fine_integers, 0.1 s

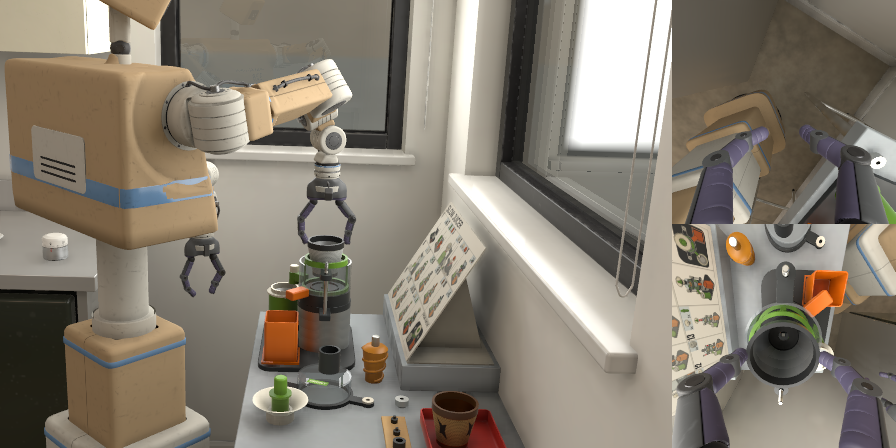R 474 -114 1037, 1 0 -100, -70 72 -1, 81, tips 0 -50 146, 0 47 147. L 386 240 832, 0 0 -100, 95 -30 0, 35, tips 0 26 146, 0 -26 146. Base. Camera -775 -1276 1525, 72 65 -26, 68 -73 4
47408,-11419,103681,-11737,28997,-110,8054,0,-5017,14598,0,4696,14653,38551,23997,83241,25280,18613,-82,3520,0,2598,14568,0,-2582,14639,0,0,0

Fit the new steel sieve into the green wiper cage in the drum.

47415,-11426,103587,-11751,29032,-31,6604,0,-3428,14523,0,2499,14453,38545,24004,83243,25288,18620,-89,3532,0,2607,14566,0,-2592,14633,-15,8,4
